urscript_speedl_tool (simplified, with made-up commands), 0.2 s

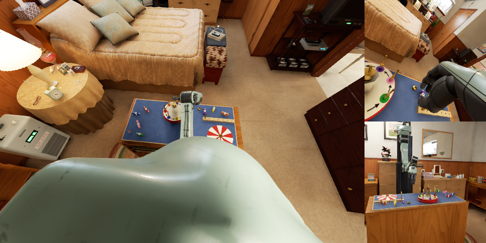R 90 739 546, 10 99 0, 43 -4 90, 22, tips 20 36 149, 31 77 150, 8 77 150, -13 48 80. Base. Head 21 62. Camera 1696, 0 88 48, 100 0 0

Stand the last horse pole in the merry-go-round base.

speedl(in_tool([-0.207, 0.069, 0.055, 0.10, -0.07, 1.00]), a=5)
rq_move(206)
set_thumb([0.000, 0.000, 0.000])
set_index([0.000, 0.000, 0.000])
set_middle([0.000, 0.000, 0.000])
set_ring([0.000, 0.000, 0.000])
set_base([0.000, 0.000, 0.00])
set_head([0.00, 0.00])
